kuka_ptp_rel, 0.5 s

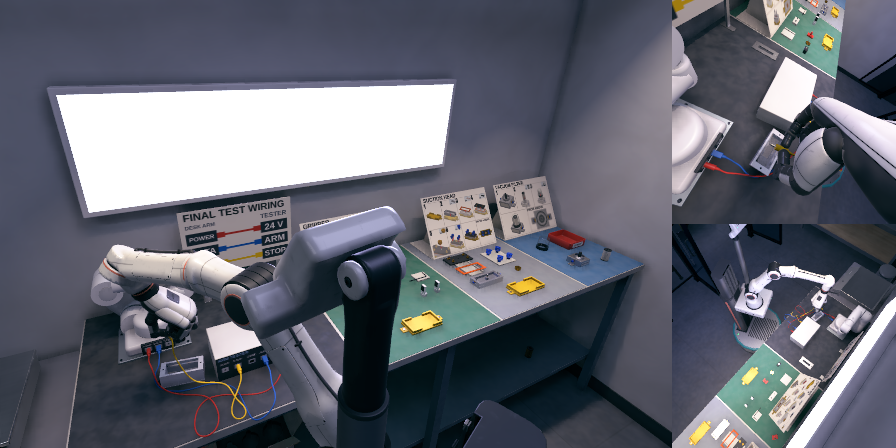R joints -12 30 74 -52 104 103, 683 58 159, 22 19 -96, -44 -85 -28, 0, tips 25 54 153, 27 79 156, 9 64 89, -14 61 79, -31 59 72. Torso joints 483. Base. Camera -213 385 921, 59 -68 -42, -75 -66 2

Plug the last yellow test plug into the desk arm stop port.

PTP_REL {A1 1.76, A2 10.16, A3 -4.01, A4 4.59, A5 -10.71, A6 3.72}
